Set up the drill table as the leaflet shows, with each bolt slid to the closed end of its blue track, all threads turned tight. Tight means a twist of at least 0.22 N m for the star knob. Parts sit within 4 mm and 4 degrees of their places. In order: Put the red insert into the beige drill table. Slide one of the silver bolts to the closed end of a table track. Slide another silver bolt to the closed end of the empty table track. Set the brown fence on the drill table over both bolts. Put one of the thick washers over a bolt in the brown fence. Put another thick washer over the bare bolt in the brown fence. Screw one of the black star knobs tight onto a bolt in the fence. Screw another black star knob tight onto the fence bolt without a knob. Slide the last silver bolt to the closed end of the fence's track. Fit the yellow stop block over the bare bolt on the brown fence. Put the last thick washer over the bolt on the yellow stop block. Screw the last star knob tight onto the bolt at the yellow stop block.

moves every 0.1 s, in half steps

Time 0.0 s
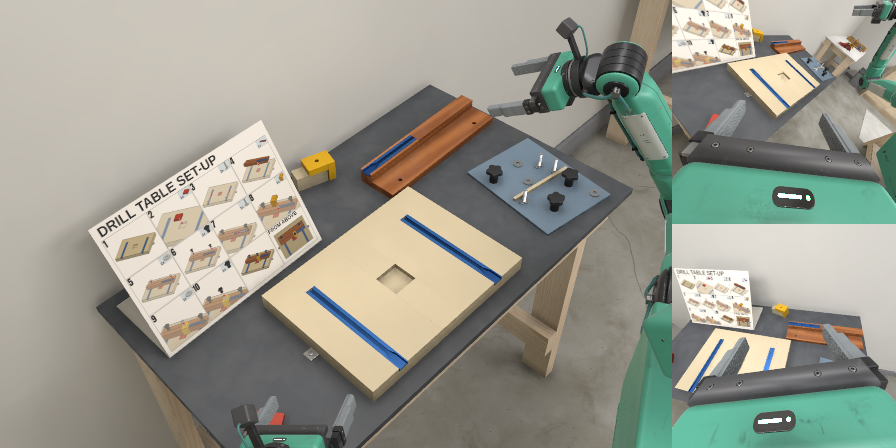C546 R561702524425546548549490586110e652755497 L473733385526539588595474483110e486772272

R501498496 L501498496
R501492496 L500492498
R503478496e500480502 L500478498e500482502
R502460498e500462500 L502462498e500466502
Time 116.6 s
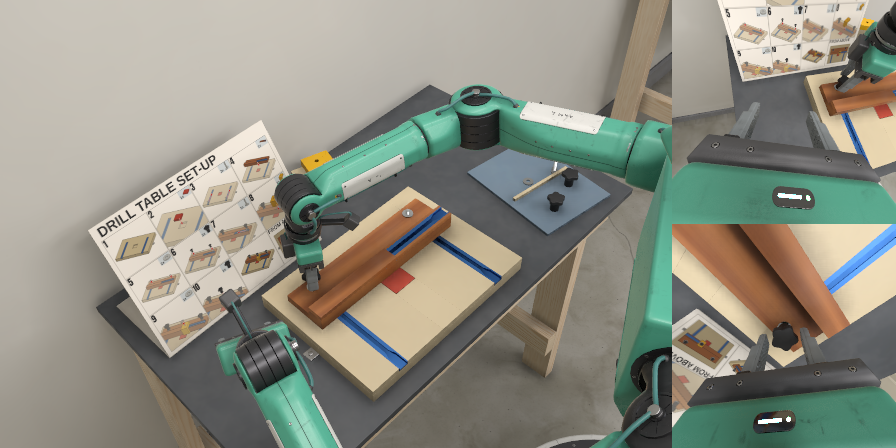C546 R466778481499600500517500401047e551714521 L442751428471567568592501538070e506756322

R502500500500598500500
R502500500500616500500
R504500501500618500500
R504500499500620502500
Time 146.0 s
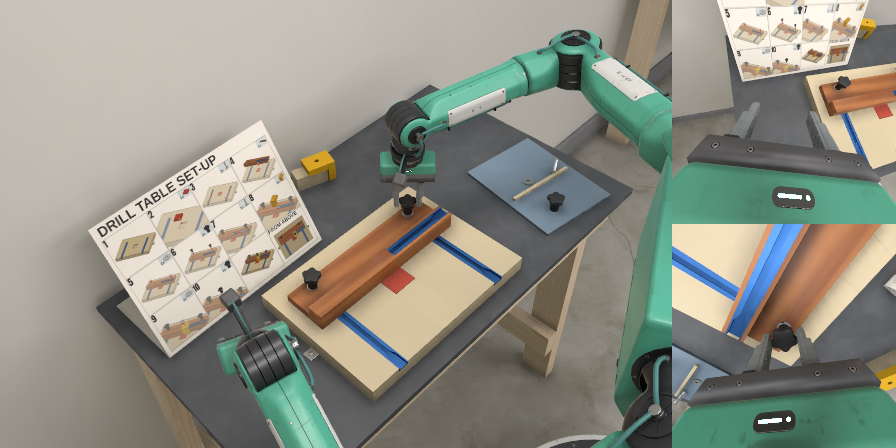C546 R518777529500600500401500517036e605714562 L442751428471567568592501538070e506756323

R500498498500612502500
R500498498500612502500e498500500
R500498498502614502500
R500498500502614502500
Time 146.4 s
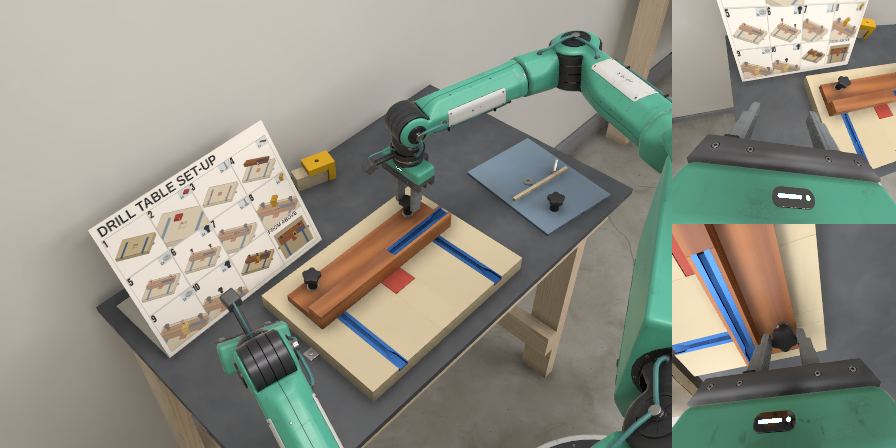C546 R518777529500600500446499584036e605714562 L442751428471567568592501538070e506756323

R500498500500612502500
R500498500500612502500
R500498500502612502500
R500498498502612502500e494504497
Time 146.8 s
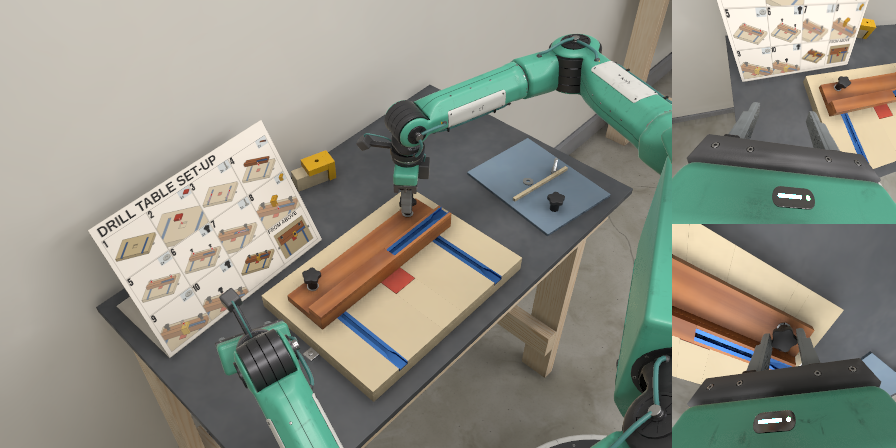C546 R518777529499600500526500597036e606716561 L442751428471567568592501538070e506756323

R502498498500614502500
R502498498500614502500
R500498498500612502500
R500500498500610500500e496500499
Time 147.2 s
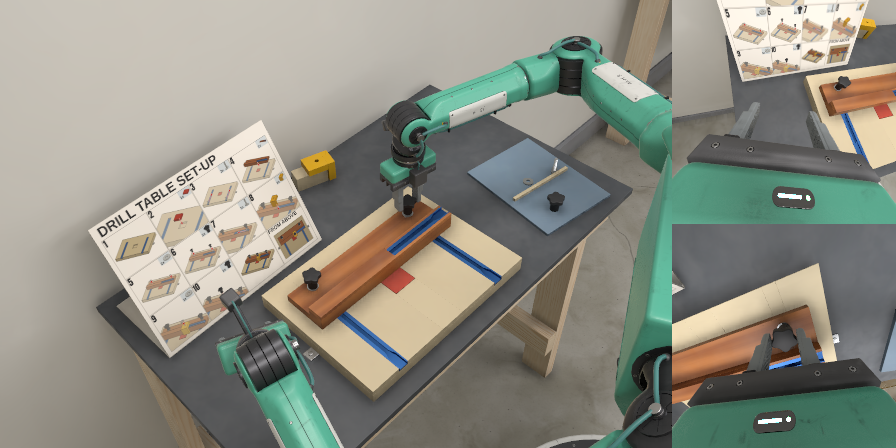C546 R518777529499600501589501545036e606717561 L442751428471567568592501538070e506756323

R500498498500612500500
R500498498500612502500
R500498498500612502500
R500498498500614502500
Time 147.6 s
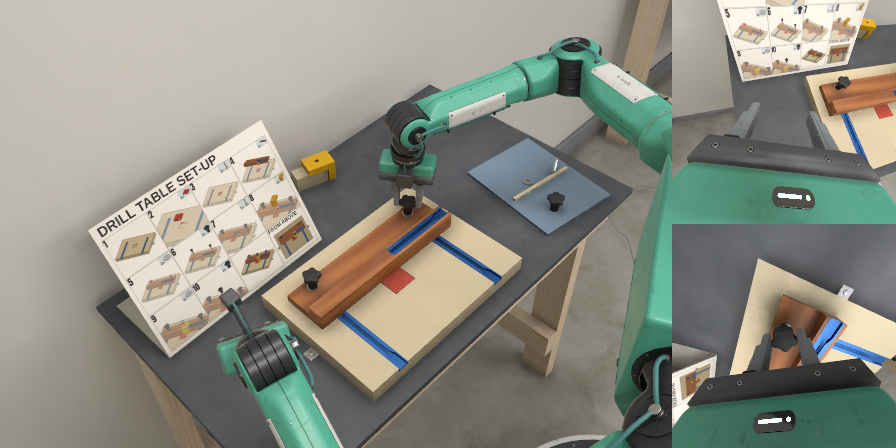C546 R518777529500600501593501465036e606718561 L442751428471567568592501538070e506756323

R500498498500604502500
R500498498500566502500
R500498500500524502500
hold
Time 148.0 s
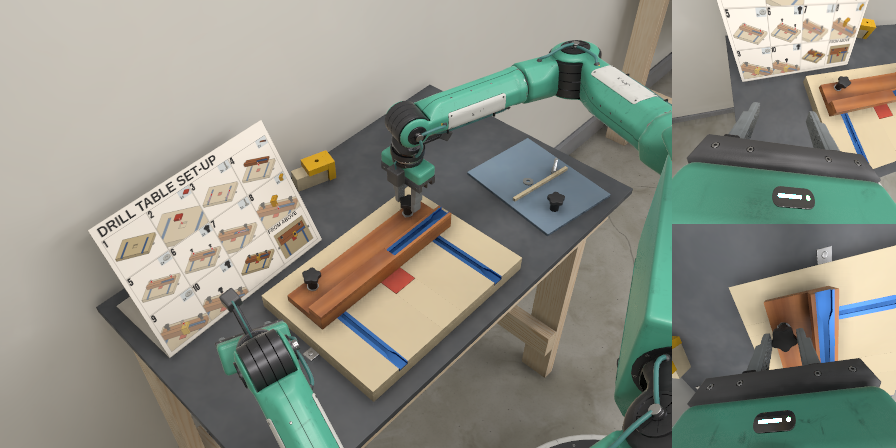C546 R518777529500600500565500424036e606719561 L442751428471567568592501538070e506756323

hold
R500498498502452502511e494492499
R500498498502402502500
R500498500500382500500
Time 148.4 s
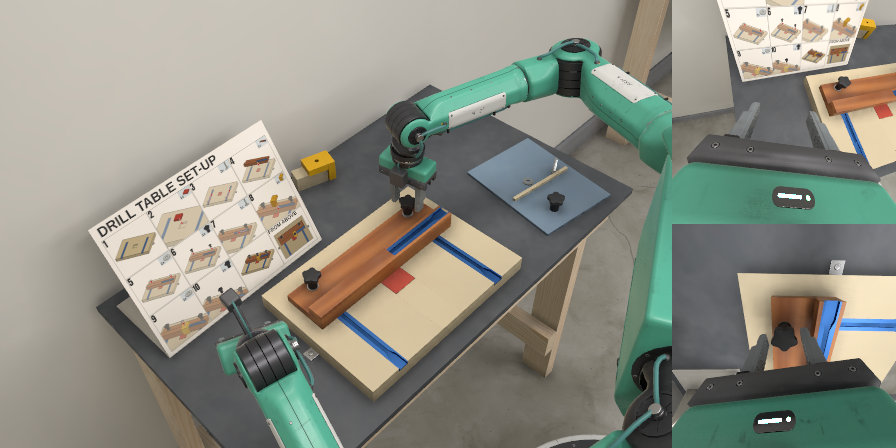C546 R518777529499600501587501451047e606718561 L442751428471567568592501538070e506756323

R502500500500382500500
R502498498500380500500
R502498498502382500500e492492499
R502498498502382500500
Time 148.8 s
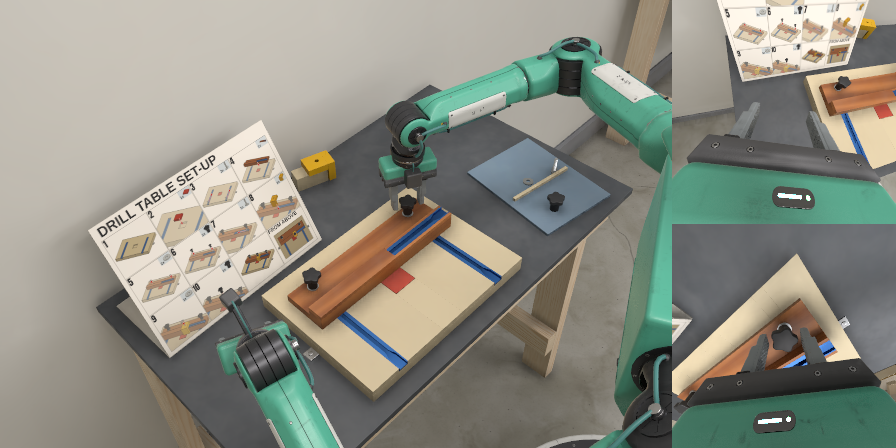C546 R518777529499600501594501535047e606717561 L442751428471567568592501538070e506756323

R502498498500382500500
R502498498500380498500
R500498498500382500500
R500498498500382500500e494492499
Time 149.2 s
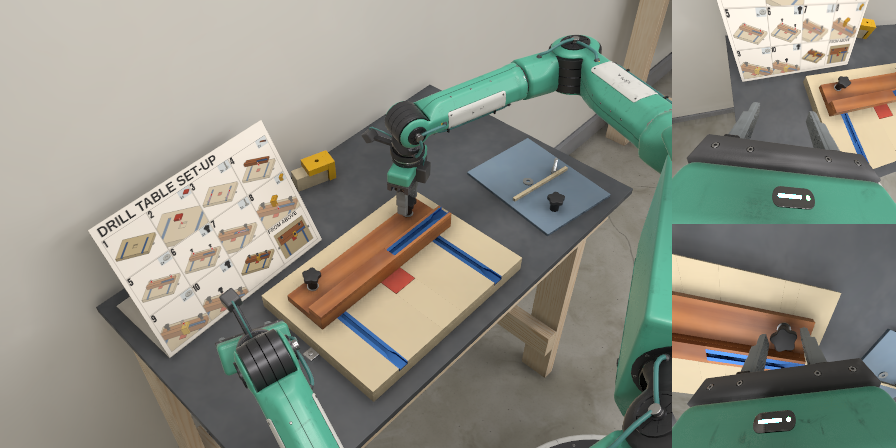C546 R518777529499600501533500595047e606717561 L442751428471567568592501538070e506756323

R502498500500382500500
R502496500500380500500
R502498498500380500500
R502498498502382500500
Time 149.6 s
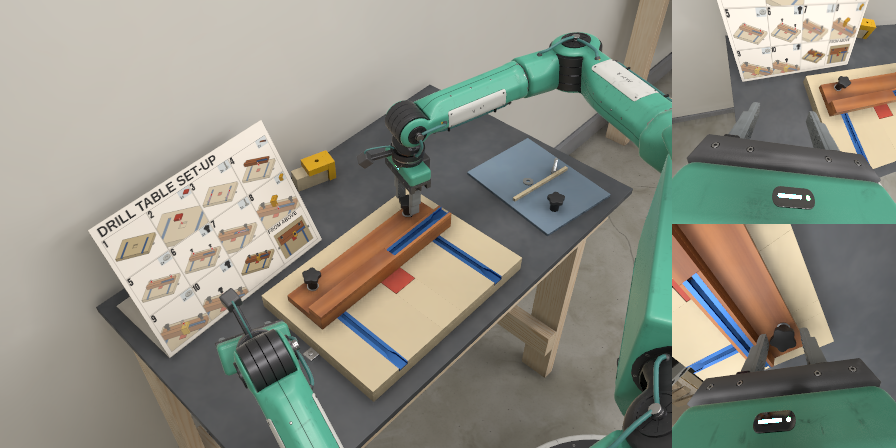C546 R518777529499600500448499585047e606715561 L442751428471567568592501538070e506756323

R502498498502382500500e494492499
R502498498500380498500
R500498498500382498500
R500498500500382500500
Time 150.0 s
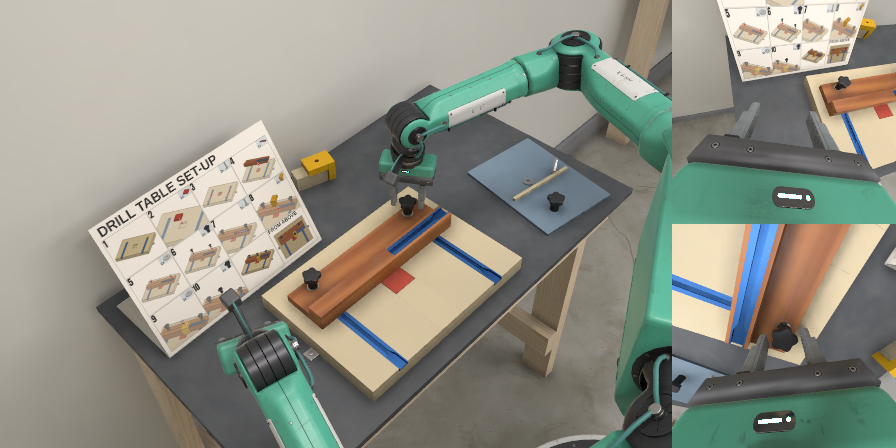C546 R518777529499600501401499515047e605714561 L442751428471567568592501538070e506756323

R502498500500382500500
R502498498500382500500e494492499
R502498498500382500500
R502496498500382500500
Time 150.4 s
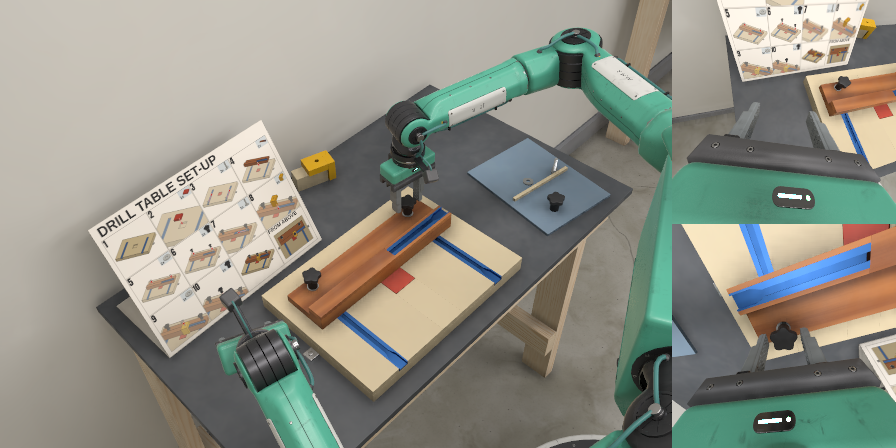C546 R518777529499600500425499434047e606713562 L442751428471567568592501538070e506756323

R502498498500380498500
R502498498502380498500
R500498498502388500500
R500498498500430500500
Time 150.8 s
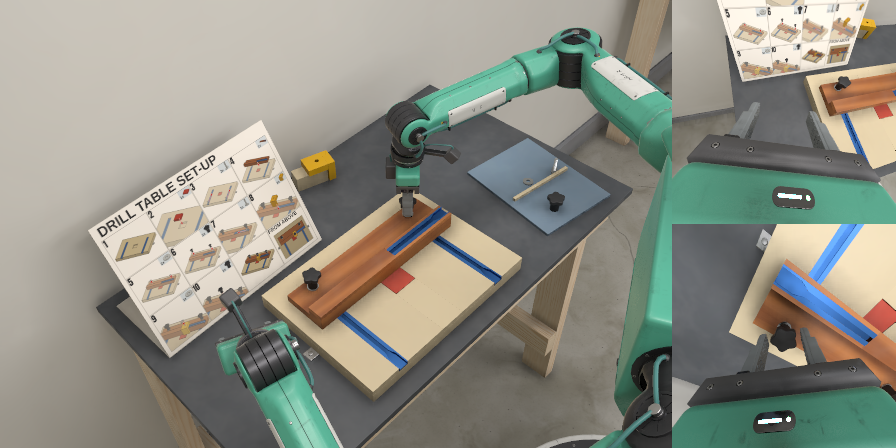C546 R518777529499600501502501400047e605713562 L442751428471567568592501538070e506756323

hold
R502498498500496500500
hold
hold
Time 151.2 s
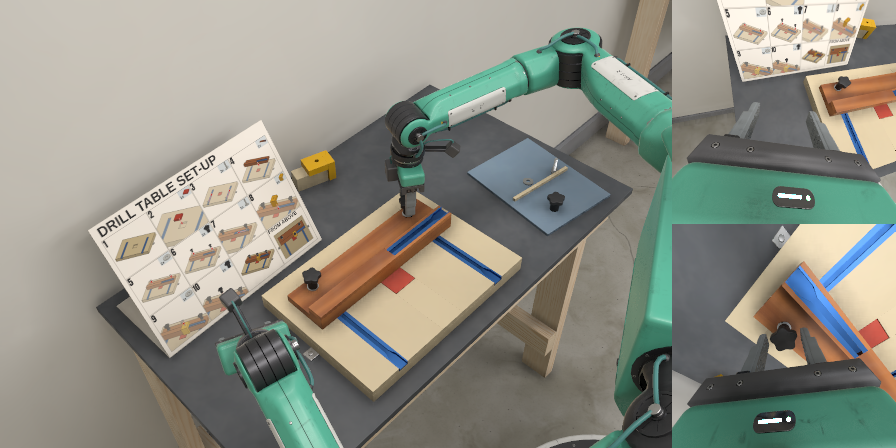C546 R518777529499600500514501401047e605713562 L442751428471567568592501538070e506756323

R502498500500550500482e496494499
R502498500500598500500
R502498498500618500500
R500498498500618502500
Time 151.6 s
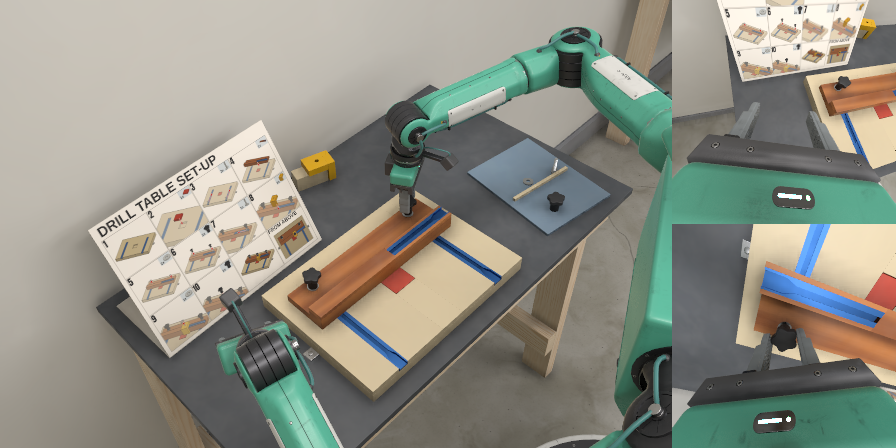C546 R518777529500600501459500409036e605712562 L442751428471567568592501538070e506756323

R500498498500620502500
R500498498500620502500
R500498498500620502500e498500500
R500498498500620502500
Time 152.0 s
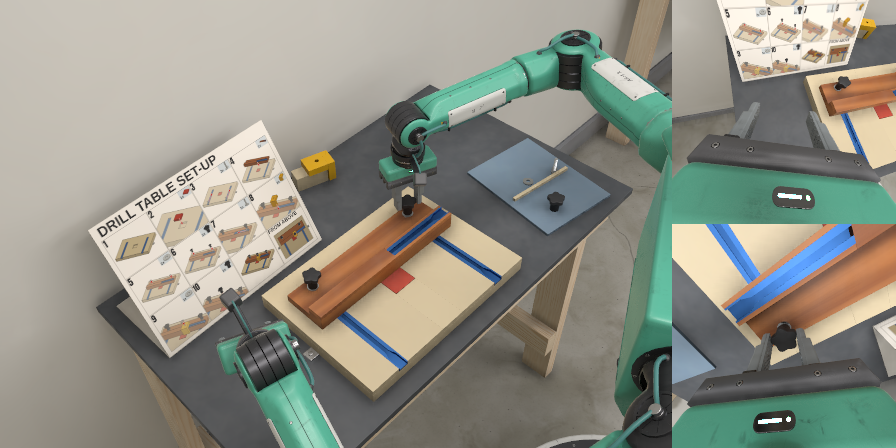C546 R518777529500600501403500475036e605713562 L442751428471567568592501538070e506756323

R500498498500618502500
R500498498500620502500
R500498498499618504500
R498498498499620504500
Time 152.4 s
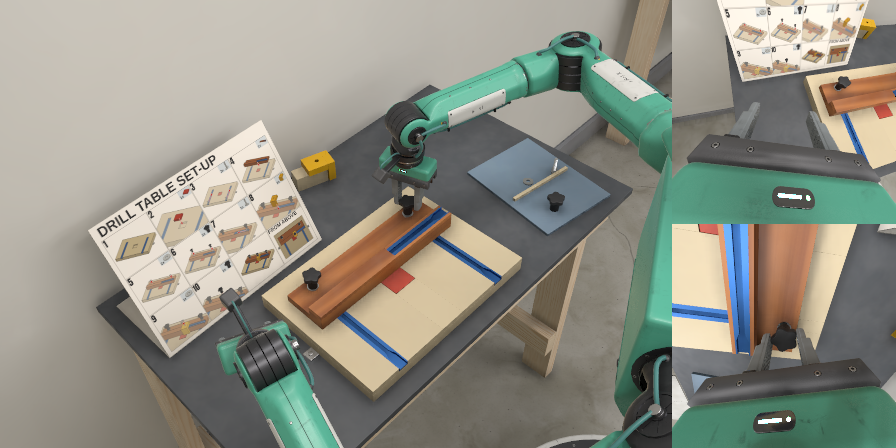C546 R518777529500600500419500558036e606715561 L442751428471567568592501538070e506756323

R498498500502620502500e498500500
R500498500502620502500
R500498500502618502500
R502498500500618502500
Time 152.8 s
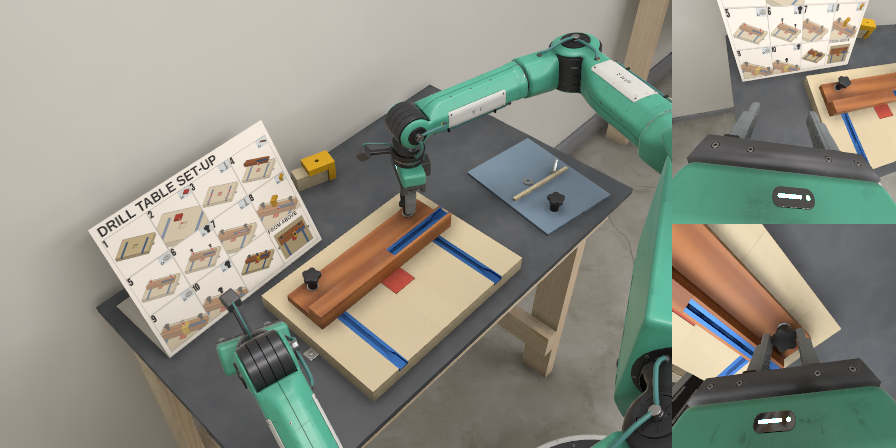C546 R518777529499600500493500600036e606716561 L442751428471567568592501538070e506756323

R502498500500618502500
R502498500500620500500e492504497
R500498500500620500500
R500498500502618500500
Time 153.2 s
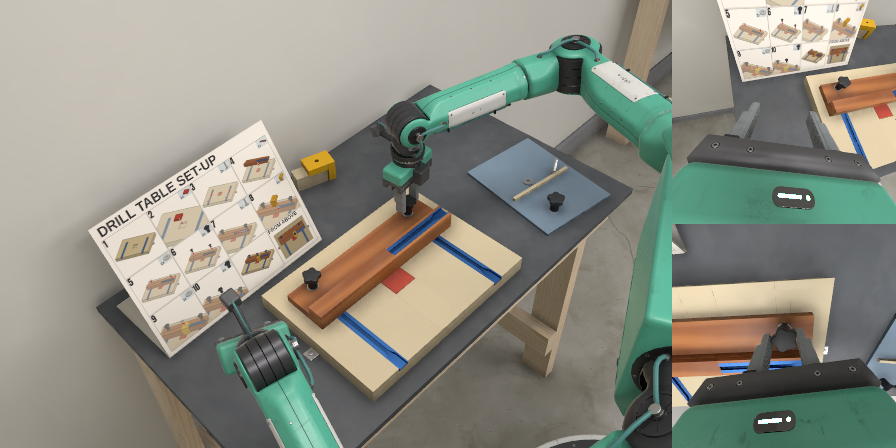C546 R518777529499600500572501569036e606717561 L442751428471567568592501538070e506756323

R502498498502620500500
R502498498500618502500e498500500
R502498498500620502500
R500498498500620500500
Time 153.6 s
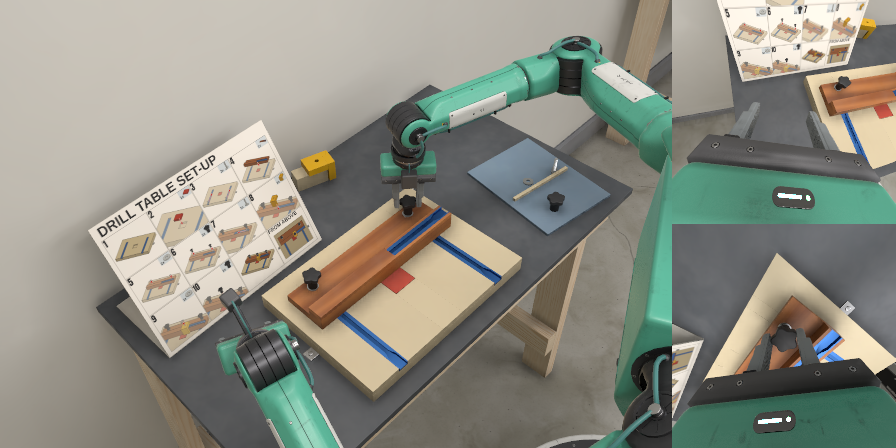C546 R518777529499600501599501488036e606717561 L442751428471567568592501538070e506756323

R500498498500618500500
R500498498500610502500
R500498498500570502500
R500498498500528502500
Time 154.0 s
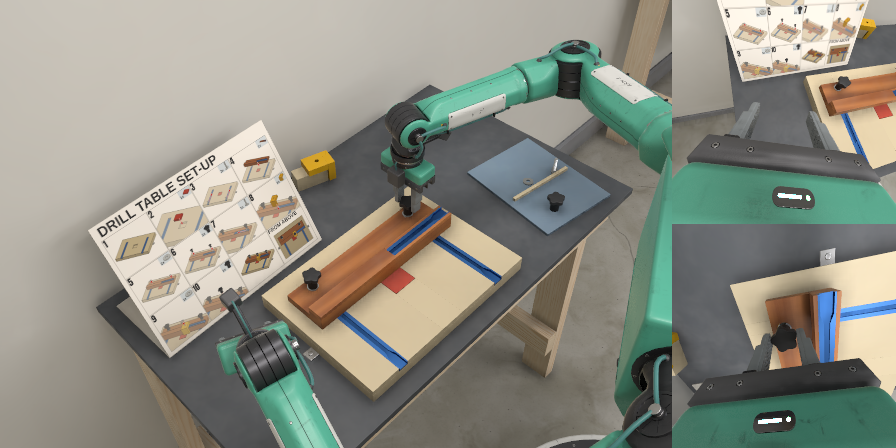C546 R518777529500600501566501425036e606719561 L442751428471567568592501538070e506756323

hold
hold
R502498498500452500511
R502498498500402500500
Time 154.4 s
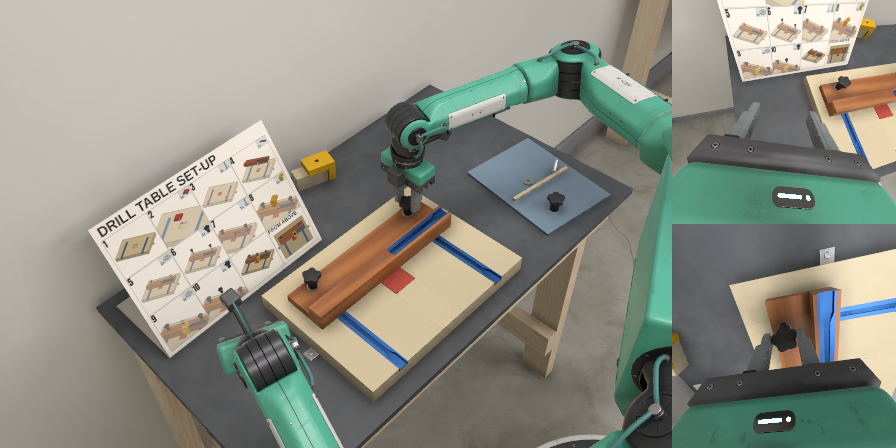C546 R518777529500600501574501433037e606719561 L442751428471567568592501538070e506756323

R502498500500384500500e494492499
R502498500500382500500
R502498498500380500500
R502498498500380500500
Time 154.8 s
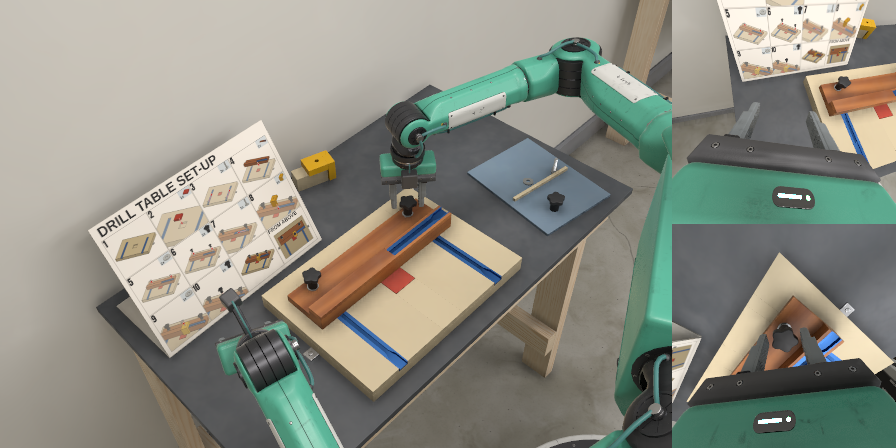C546 R518777529499600500599501514047e606718561 L442751428471567568592501538070e506756323

R500498498500382500500e492492499
R500498500502380500500
R502498498502380500500
R502498498500382500500
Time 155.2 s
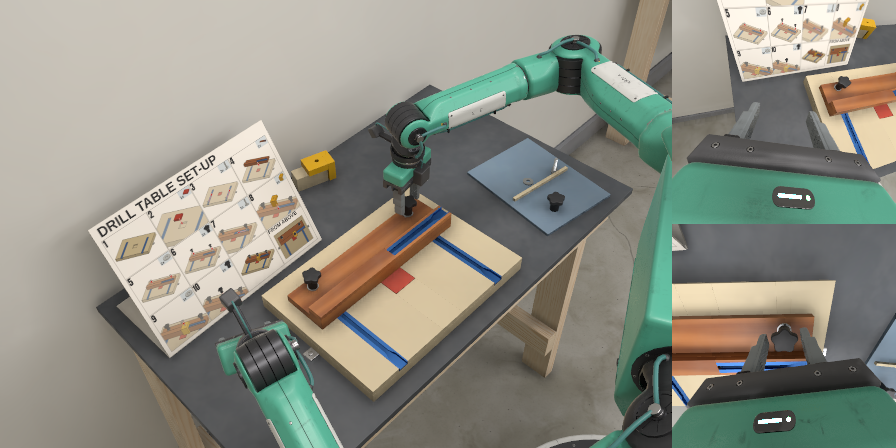C546 R518777529499600501552500585047e606716561 L442751428471567568592501538070e506756323

R502498498500382500500
R502498498500382500500e494492499
R502498498500380498500
R502498500500382498500
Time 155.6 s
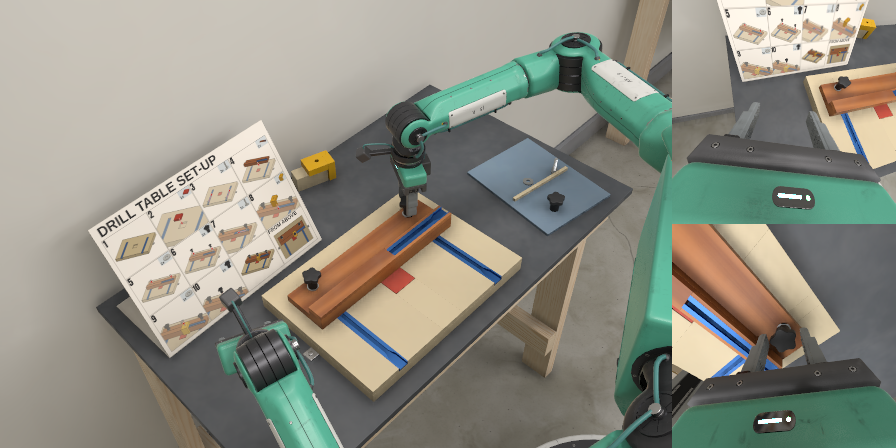C546 R518777529499600500468499595047e606715561 L442751428471567568592501538070e506756323

R500498498500380500500
R502498498500382500500
R502498500500382500500e494492499
R502498500500380500500
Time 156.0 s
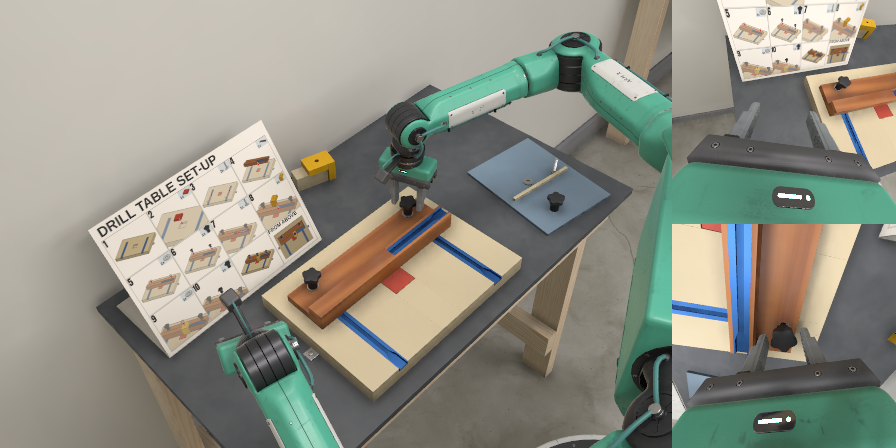C546 R518778529499600500407499535047e606714561 L442751428471567568592501538070e506756323

R500498498500382500500
R500498498500382500500
R502498498502382500500
R502496498502382500500e494492499
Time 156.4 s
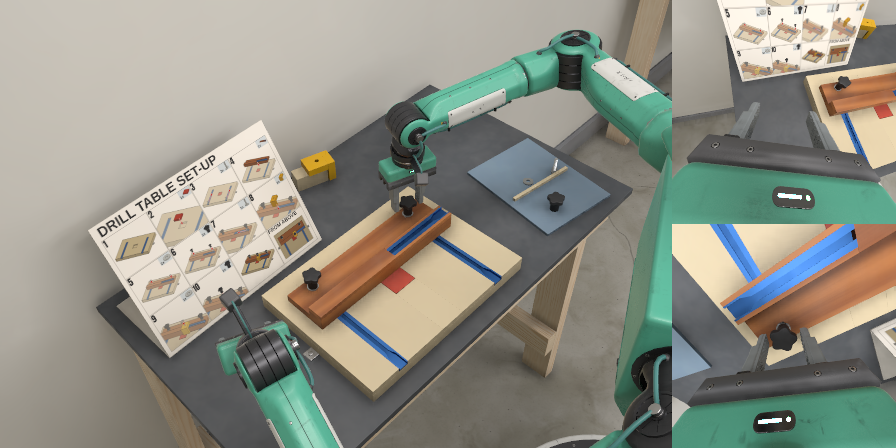C546 R518778529499600501413499451047e606714562 L442751428471567568592501538070e506756323

R502496498500380500500
R502498498500382498500
R502498500500382498500
R500498498500388500500
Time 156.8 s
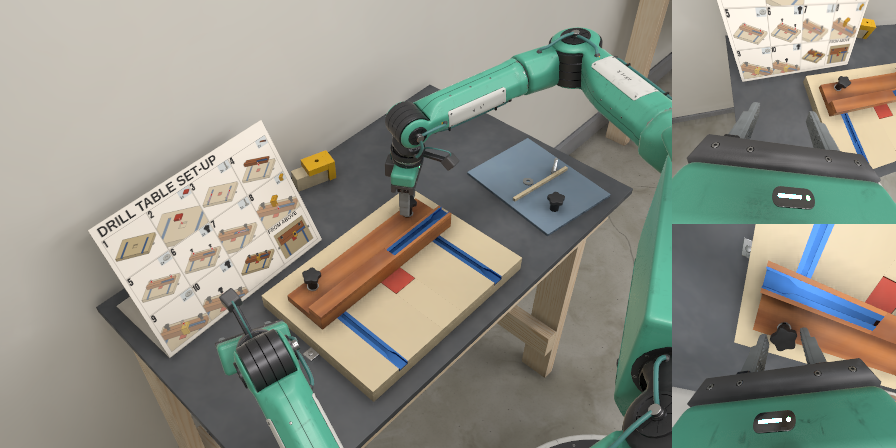C546 R518777529499600500483500402047e605713562 L442751428471567568592501538070e506756323

R500498498500430500500
R502498498502474500500
hold
hold
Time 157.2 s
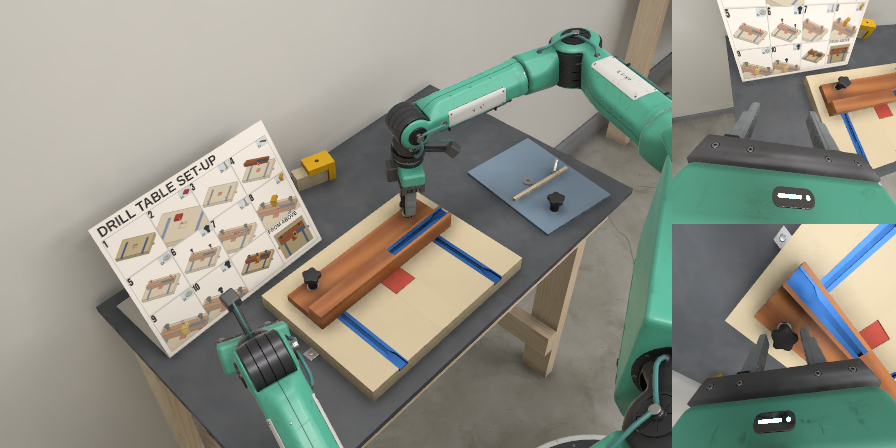C546 R518777529499600501514501401047e605713562 L442751428471567568592501538070e506756323

R502498500500550500482e496494499
R502498500500600500500
R500498498500618502500
R501500496500618502500
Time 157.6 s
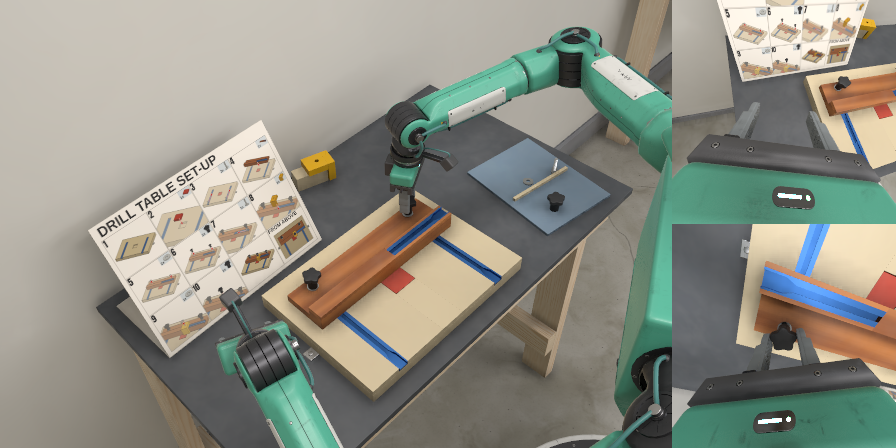C546 R518777530499600501458501409036e605712562 L442751428471567568592501538070e506756323

R501500496498618502500
R500500498498620502500
R500498498500618502500e500502500
R500498498500620502504
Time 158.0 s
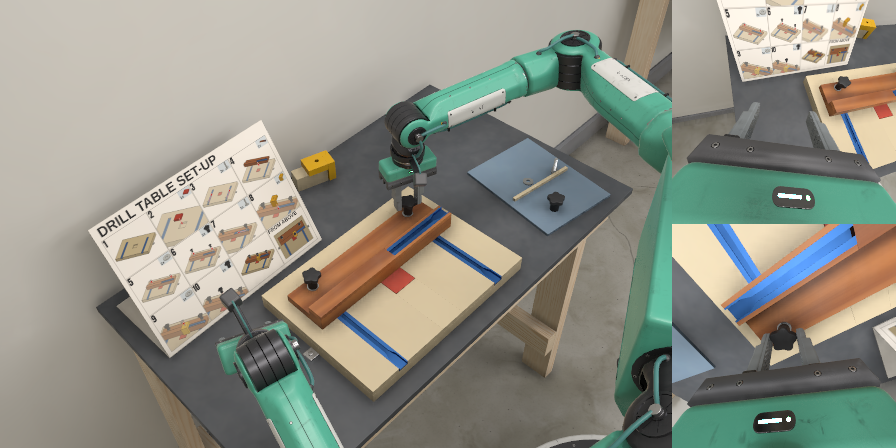C546 R518777529500600501404500474036e605714561 L442751428471567568592501538070e506756323

R500498498499620504500
R500500498499618504500
R500498500500618502500e498500500
R500500500500618502500
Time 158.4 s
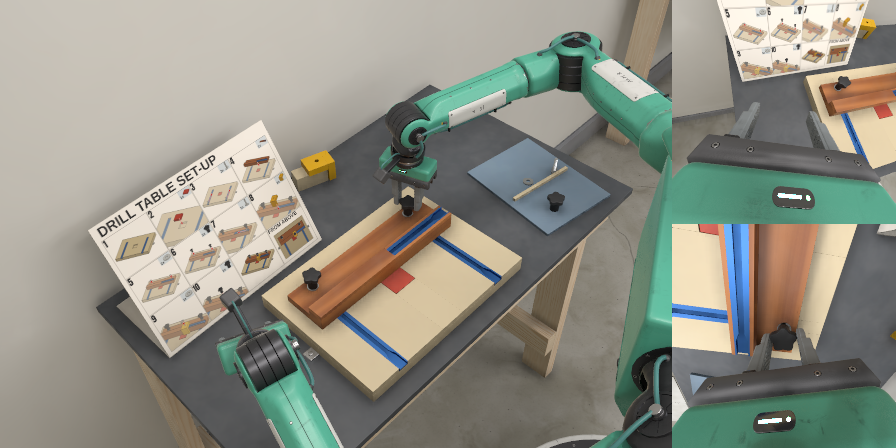C546 R518777529500600500418500558036e606714561 L442751428471567568592501538070e506756323

R500500500502620502500
R500498500502620500500
R500498500500620500500
R502498500500618502500
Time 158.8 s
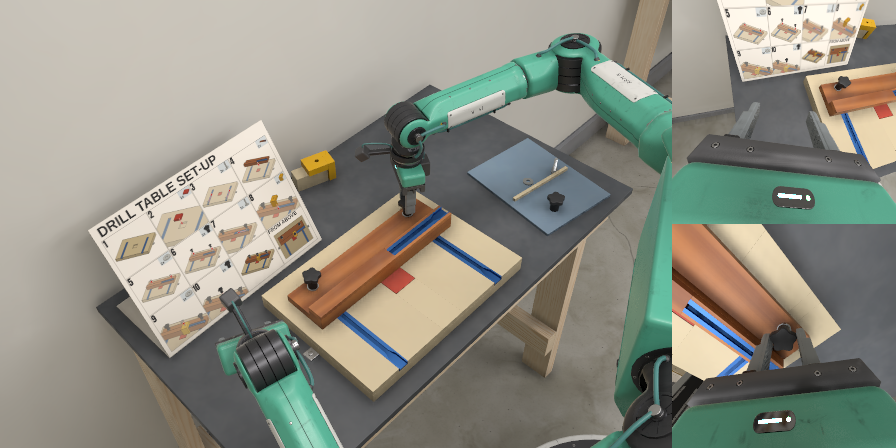C546 R518778529500600500493500600036e605716561 L442751428471567568592501538070e506756323

R502498498502618502500e500500500
R502498498500618500500
R500498498500620500500
R500500498500620500500
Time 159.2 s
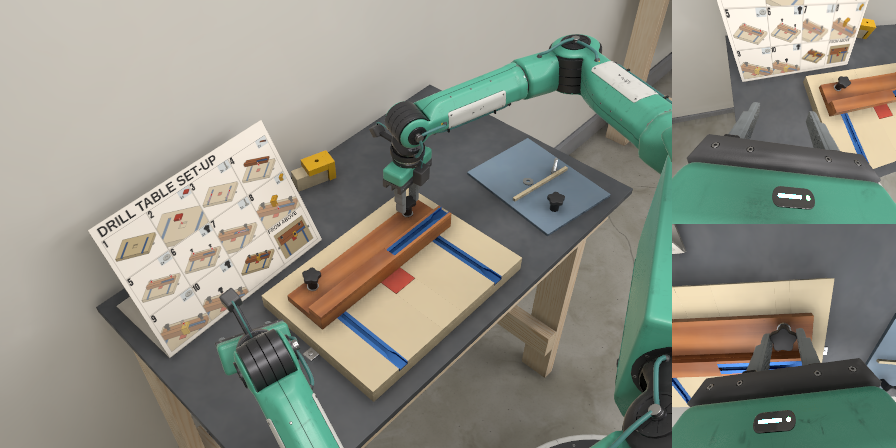C546 R518778529499600501572500569036e606717561 L442751428471567568592501538070e506756323

R500500498500620502500
R500500498500620502500
R500500498500620502500e496506497
R500498498500620502500
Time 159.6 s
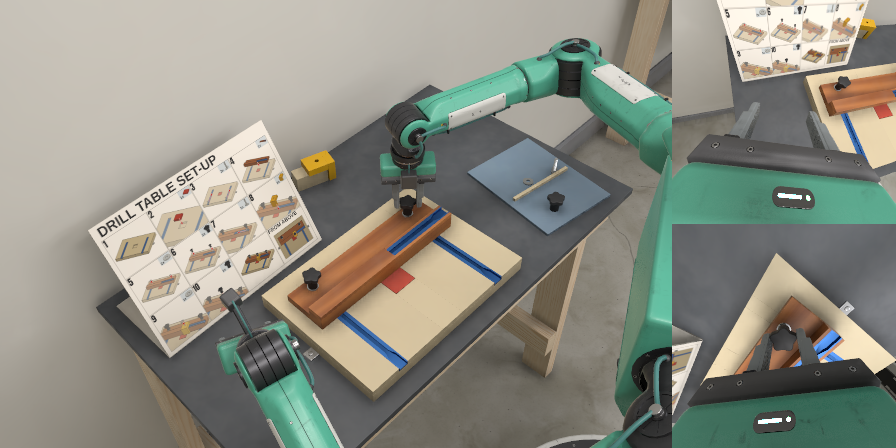C546 R518778529500600501599500488036e606718561 L442751428471567568592501538070e506756323

R500498498500620502500
R500500498500610502500
R500500498500570502500
R500498500500526502500
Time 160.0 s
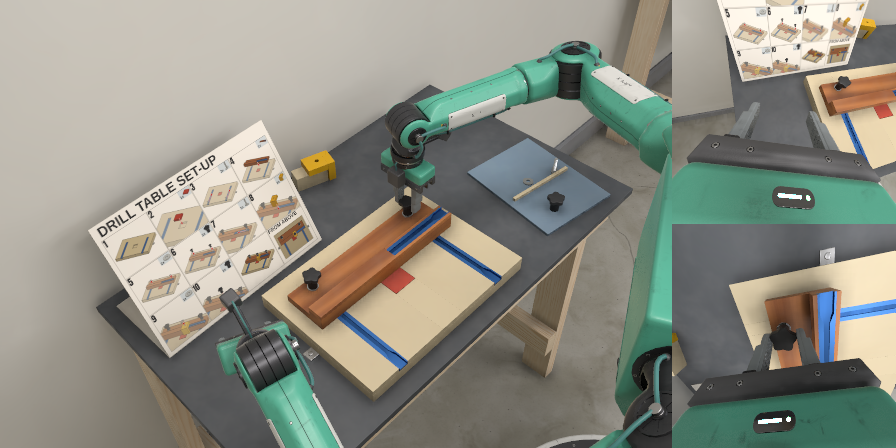C546 R518778529500600500566501425036e606720561 L442751428471567568592501538070e506756323

hold
hold
R500500500502452500511e496488501
R500500500502402500500
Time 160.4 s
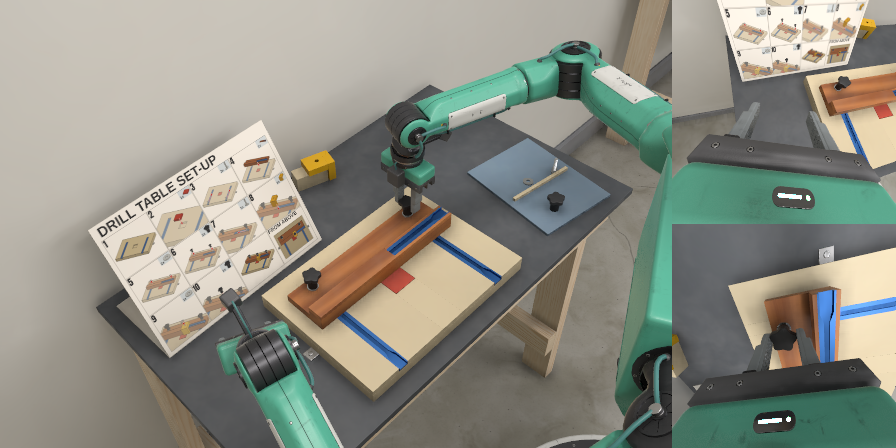C546 R518778529499600500573500432036e606719561 L442751428471567568592501538070e506756323

R500500500502382500500
R502498498500382500500
R502496498500380500500
R502496498500382500500
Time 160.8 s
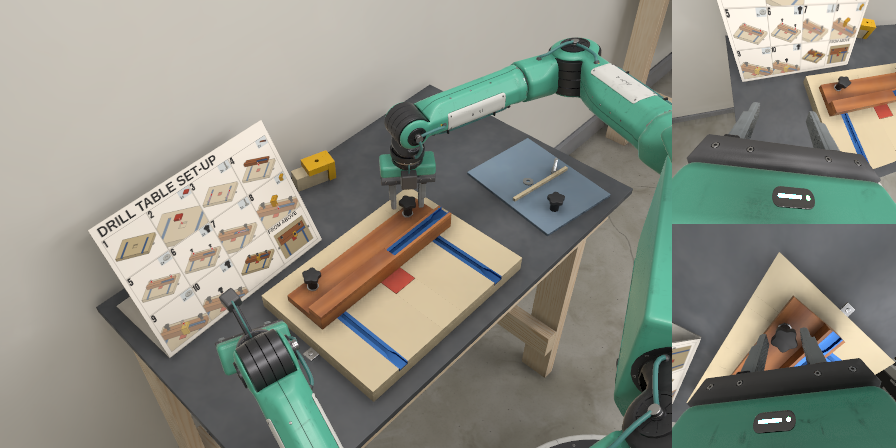C546 R518778529499600500599501513047e606718561 L442751428471567568592501538070e506756323

R502498498500382500500
R502498498500380500500e494492499
R502498498502382500500
R502498498502382500500
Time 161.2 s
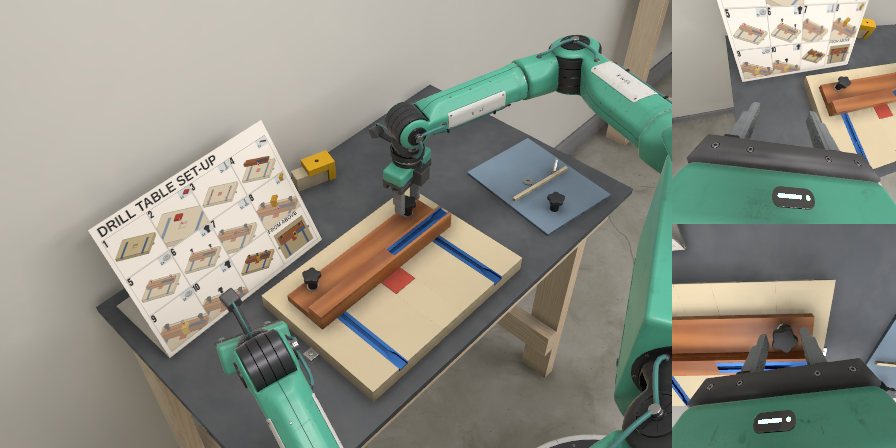C546 R518778529499600501553500585047e606716561 L442751428471567568592501538070e506756323

R502498498500382500500
R500498500500382500500e494492499
R500498500500382500500
R502498498500382500500
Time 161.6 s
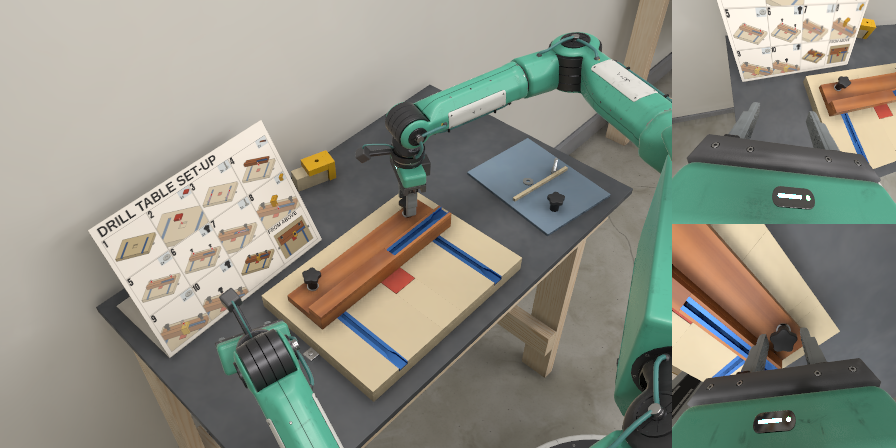C546 R518778529499600501469499595047e606715561 L442751428471567568592501538070e506756323

R502498498500380498500
R502498498500380498500
R500498498500382500500e494492499
R502498498500382500500
